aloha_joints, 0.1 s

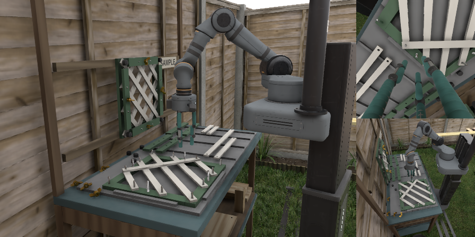R joints 54 -95 44 106 -8 34 22, 435 115 101, 0 1 -100, -16 99 1, 48. Torso joints 860. Base. Camera -268 1095 476, 58 -78 -22, -80 -60 -1
[0.951, -1.655, 0.764, 1.854, -0.144, 0.600, 0.385, 0.38, 0.860, 0.000, 0.000, 0.000]

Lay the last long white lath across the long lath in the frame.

[1.039, -1.630, 0.731, 1.944, -0.143, 0.538, 0.215, 0.38, 0.860, 0.000, 0.000, 0.000]
